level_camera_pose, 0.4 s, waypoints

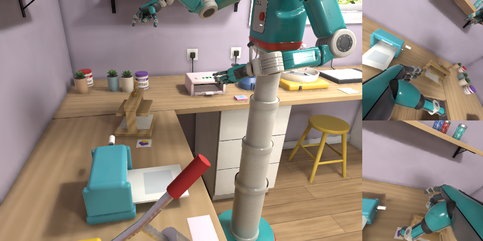R -123 96 893, -15 85 -51, -96 0 28, 46, tips 10 -7 79, 10 69 80, 4 29 49, -7 27 44, -14 25 39. L 145 233 833, -38 19 90, 83 -36 43, 63, tips 10 8 81, 14 -69 82, 3 -70 83, -8 -70 80, -19 -69 68. Camera 1360, 0 45 89, 100 0 0
R469524473485585449404500528046t500500500i500500500m500500500r500500500l500500500 L536558458462519590583464543063t500500500i500500500m500500500r500500500l500500500

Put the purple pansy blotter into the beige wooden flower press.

R469549473485585449404500528047 L536583458462519590583464543063
